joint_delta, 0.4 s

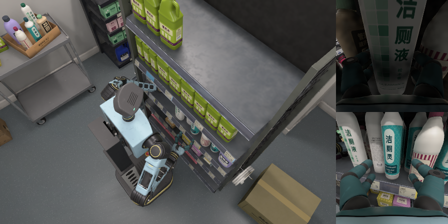R joints -59 19 -8 125 10 26 84, 325 -179 106, 96 27 0, 27 -96 0, 80, tips 18 -48 131, 19 48 131, -19 48 131, -19 -48 131. L joints 29 40 -60 79 113 42 33, 652 259 101, 100 3 0, 3 -100 1, 62, tips 19 39 130, 19 -39 131, -19 -40 131, -19 39 131. Torso joints 734. Base. Camera -140 -624 1655, 28 39 -88, 77 -63 -3

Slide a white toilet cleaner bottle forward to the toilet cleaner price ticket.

R501500500498500501500501t500500500i500500500m500500500r500500500 L351619494740515672442485t500477496i500533492m500535492r500465492 T501
